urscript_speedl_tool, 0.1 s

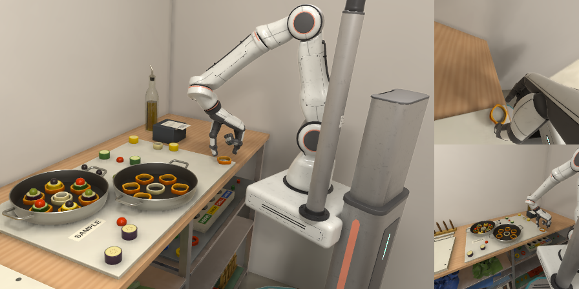R 75 538 1359, 0 100 0, 90 0 43, 41, tips 21 24 177, 21 110 178, 9 62 105, -14 57 94, -30 56 84. Base. Camera 599, 3 35 93, 100 -8 0

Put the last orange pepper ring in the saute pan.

speedl(in_tool([-0.004, 0.003, 0.041, 0.00, 0.00, 0.00]), a=5)
rq_move(177)
set_thumb([0.000, 0.000, 0.000])
set_index([0.000, 0.000, 0.000])
set_middle([0.000, 0.000, 0.000])
set_ring([0.000, 0.000, 0.000])
set_little([0.000, 0.000, 0.000])
set_base([0.000, 0.000, 0.00])
